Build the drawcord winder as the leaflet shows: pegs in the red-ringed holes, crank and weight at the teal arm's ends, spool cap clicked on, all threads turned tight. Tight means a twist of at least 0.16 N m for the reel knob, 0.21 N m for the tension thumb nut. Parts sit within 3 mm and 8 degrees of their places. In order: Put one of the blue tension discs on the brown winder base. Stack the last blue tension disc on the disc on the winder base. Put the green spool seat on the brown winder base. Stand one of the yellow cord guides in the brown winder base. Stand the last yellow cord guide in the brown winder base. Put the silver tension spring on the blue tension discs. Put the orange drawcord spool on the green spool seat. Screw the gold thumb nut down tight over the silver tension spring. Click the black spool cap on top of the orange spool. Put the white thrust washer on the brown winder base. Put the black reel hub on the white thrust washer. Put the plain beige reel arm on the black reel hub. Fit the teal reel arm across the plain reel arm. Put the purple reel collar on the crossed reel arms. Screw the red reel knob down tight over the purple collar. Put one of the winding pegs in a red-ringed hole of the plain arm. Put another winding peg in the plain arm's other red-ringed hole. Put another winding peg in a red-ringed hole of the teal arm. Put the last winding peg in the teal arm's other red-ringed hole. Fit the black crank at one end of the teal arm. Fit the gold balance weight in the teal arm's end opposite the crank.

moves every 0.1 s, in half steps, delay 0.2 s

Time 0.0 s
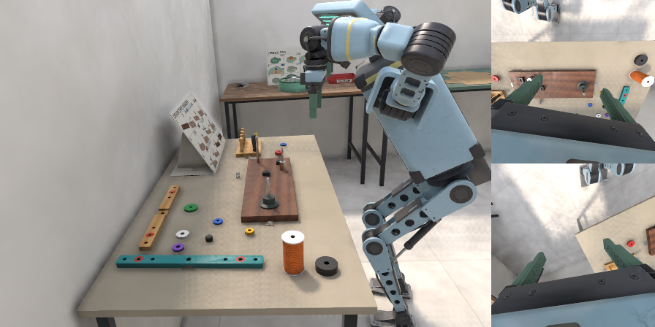C522 R596579697500600500470500404110e669522721 L548576527500600500470500405110e604529473

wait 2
R500500503499502502500
R501498508499504502500
R501498514497506503500
R503498518496508505500
R506498524495510506500
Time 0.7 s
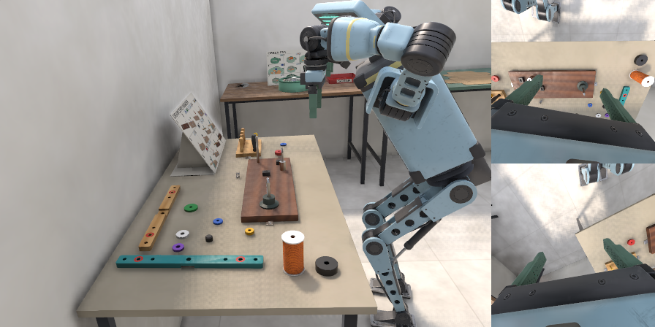C522 R596578698499600499468498405110e671523722 L548576526500600500470500405110e604529473

R507500526494512508500
R506502531491512508500
R504504532489514509500
R505506535488516508500e522558529
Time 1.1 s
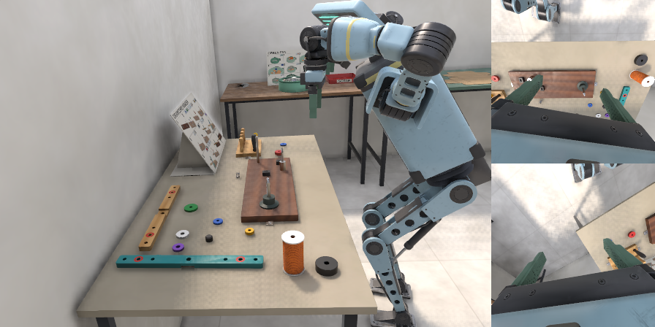C522 R598579705492599492459490409110e676531726 L548576526500600500470500405110e604529473

R505510535488516508500e518564531
R501516533485514508500e514568530
R498520530485514508500e510572529
R494526529484514507500e502578528
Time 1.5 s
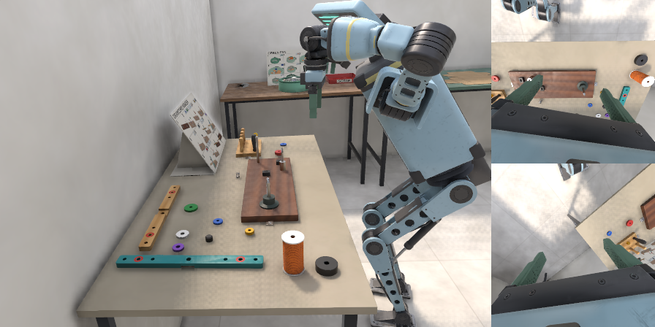C522 R598581711485598484451479415110e680545733 L548576527499600500470500405110e604529473

R488528524482512506500e492580528
R482532516483510504500e481580526
R475536508483506504500e469584524
R467538501483504501500e459586521
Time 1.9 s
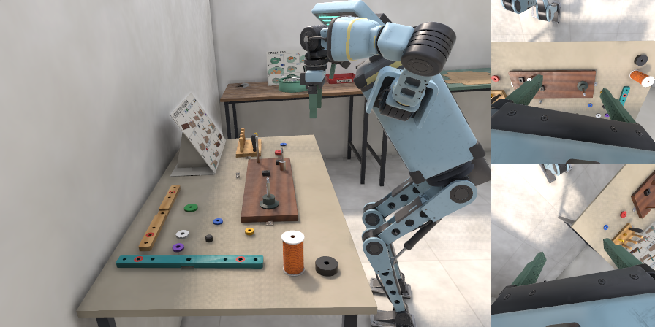C522 R595587716479594473445466424110e679563739 L549576527499600500470500405110e604529473

R460536492484502500500e448580519 Le499498502
R453536484484500500500e439576514
R445530472487496500500e424570510
R437528463490492497500e412560505
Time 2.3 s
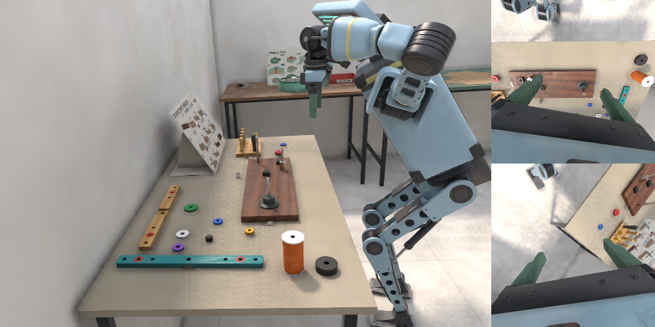C522 R586595714477590462444456430110e667580743 L549576527500600500470500405110e604529473

R431524455493490496500e405546498
R427522447495488496500e401536493
R427518441501486496500e398520488
R429512438504484495500e398506482
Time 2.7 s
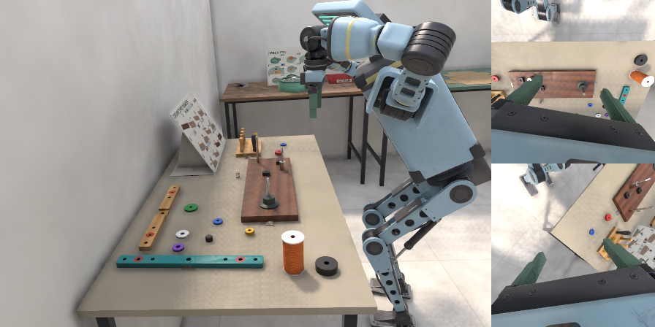C522 R570601702485588455449454428110e646591742 L548576527500600500470500405110e604529473

R432508438507484495500e403492479
R438508440509486495500e413482476
R444506445512486495500e420474474
R449504449515486497500e428466474
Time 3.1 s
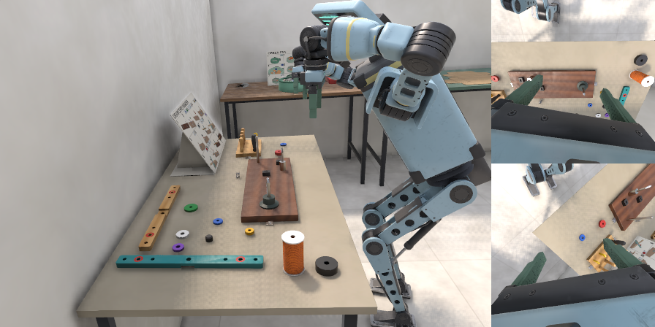C522 R557603690493591458455460420110e624590737 L548576527500600500470500405110e604529473

R455504454518488497500e435464472
R459502458518490497500e443462471
R463500464520490498500e449460470
R468500470521492500500e456460471
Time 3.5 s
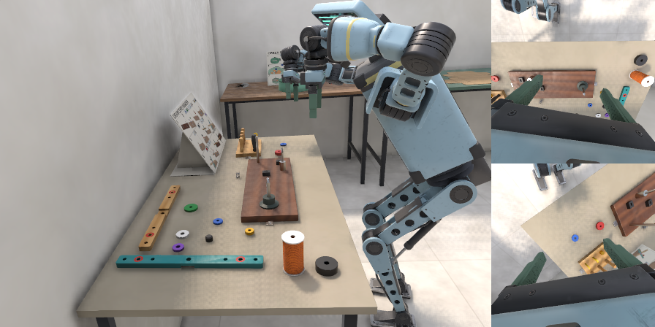C522 R547603679499596470463472412110e609582731 L548576527499600500470500405110e604529473

R472498474521494500500e459462471
R475496479518494500500e469462474
R477496484517496501500e475462477
R479494488517496501500e475468477
